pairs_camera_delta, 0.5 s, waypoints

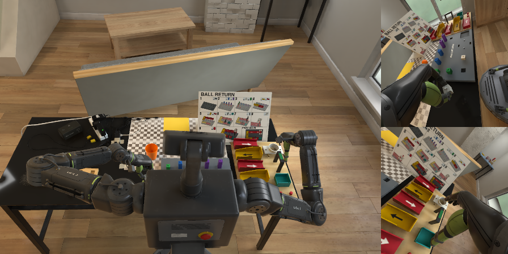R 443 111 1357, -5 71 70, -5 -70 71, 96, tips 15 -12 123, 21 106 124, 4 106 125, -13 107 122, -28 104 102. L -210 230 1342, 4 79 61, -83 37 -42, 7, tips 15 -31 124, 15 -60 125, 7 -45 62, -11 -43 56, -22 -42 51. Base. Camera 1247, 5 -70 -71

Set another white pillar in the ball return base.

R: position x=+1 y=+0 z=+1 rotation rx=+0.0 ry=+0.0 rz=+0.0 thumb thumb_x=+0 thumb_y=+0 thumb_z=+0 index index_x=+0 index_y=+0 index_z=+0 middle middle_x=+0 middle_y=+0 middle_z=+0 ring ring_x=+0 ring_y=+0 ring_z=+0 little little_x=+0 little_y=+0 little_z=+0 | L: position x=+108 y=+40 z=+18 rotation rx=-1.1 ry=+20.0 rz=+20.1 grip=-7 thumb thumb_x=+2 thumb_y=-13 thumb_z=-4 index index_x=+2 index_y=+13 index_z=-4 middle middle_x=+0 middle_y=+0 middle_z=+0 ring ring_x=+0 ring_y=+0 ring_z=+0 little little_x=+1 little_y=+0 little_z=+0 | base forward=+0 left=+0 turn_left=+0.0
